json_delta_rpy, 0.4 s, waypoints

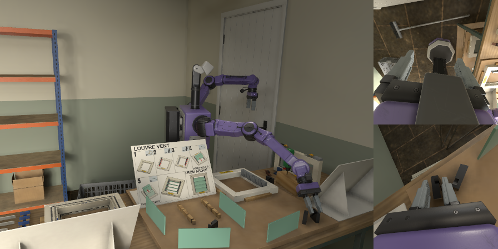R 468 -844 70, 4 -70 -71, -99 7 -13, 29. L 523 180 371, 0 0 -100, 0 -100 0, 94. Base. Camera -292 -1909 708, 15 97 -22, 99 -14 3

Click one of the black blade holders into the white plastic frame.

{"right": {"position": {"x": 0.0, "y": 0.3, "z": -1.3}, "rotation": {"roll": 0.0, "pitch": -0.5, "yaw": 0.2}, "grip": 0.00}, "left": {"position": {"x": -0.4, "y": 0.9, "z": -0.1}}, "base": {"forward": 0.1, "left": 0.0, "turn_left": 0.0}}
